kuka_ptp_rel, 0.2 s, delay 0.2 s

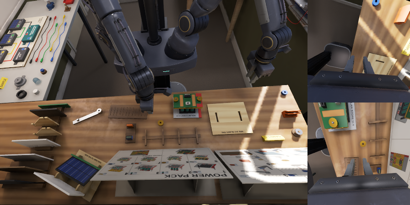R joints -45 44 -23 100 -2 47 119, 432 -16 976, 0 1 -100, 100 -1 0, 24. L joints 36 10 -5 114 -20 44 -108, 303 451 981, 0 0 -100, 99 17 0, 27. Torso joints 575. Base. Camera 787 77 1659, -49 -10 -87, 0 99 -11

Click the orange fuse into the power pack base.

R: PTP_REL {A1 5.71, A2 0.24, A3 -0.47, A4 -0.14, A5 -0.40, A6 -1.95, A7 -5.41}
L: PTP_REL {A1 0.03, A2 -0.01, A3 -0.01, A4 0.01, A5 0.03, A6 -0.01, A7 -0.06}
